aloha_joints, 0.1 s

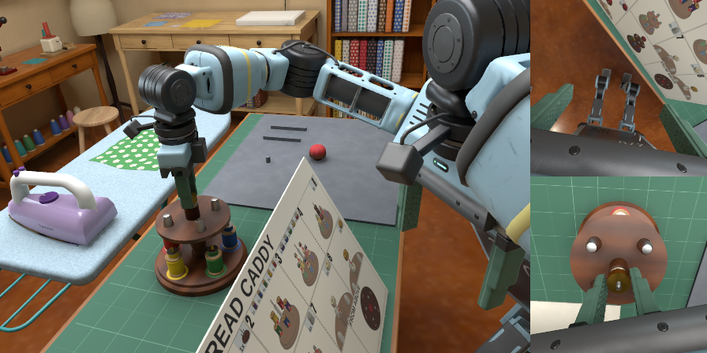R joints -31 129 72 81 107 -97 -130, 562 -372 166, 0 0 -100, -37 -93 0, 29. L joints 144 18 -64 102 -59 115 -83, 362 53 299, 0 0 -100, 0 -100 0, 110. Torso joints 355. Base. Camera 618 301 592, -25 -82 -52, -94 33 -7
[2.507, 0.309, -1.120, 1.783, -1.028, 2.001, -1.454, 1.00, -0.539, 2.253, 1.254, 1.418, 1.864, -1.691, -2.260, 0.27, 0.355, 0.000, 0.000, 0.000]

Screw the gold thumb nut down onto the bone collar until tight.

[2.507, 0.309, -1.120, 1.783, -1.028, 2.001, -1.454, 1.00, -0.539, 2.253, 1.254, 1.418, 1.864, -1.691, -2.260, 0.21, 0.355, 0.000, 0.000, 0.000]
